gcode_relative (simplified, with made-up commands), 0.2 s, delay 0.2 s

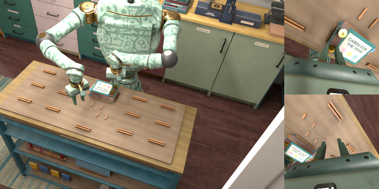R 511 -219 138, 0 -1 -100, 71 -70 1, 37. L 311 -45 83, 0 0 -100, 6 -100 0, 21. Base. Camera 1417 66 1166, -70 3 -72, -5 99 10

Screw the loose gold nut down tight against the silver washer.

T2 G91 G1 X0.2 Y-0.4 Z0.0 A-0.2 B0.4 C-8.9 S14.9
